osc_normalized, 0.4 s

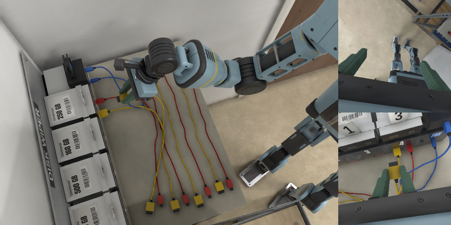R 441 -548 144, 52 -24 -82, -40 -92 2, 23. L 292 199 385, 0 0 -100, 0 -100 0, 110. Camera 599 -167 1030, -23 -27 -93, -75 66 0

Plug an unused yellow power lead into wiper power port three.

[0.300, 0.370, -0.295, 0.005, -0.013, 0.024, 1.00, 0.000, 0.000, 0.000, 0.000, 0.000, 0.000, -1.00]
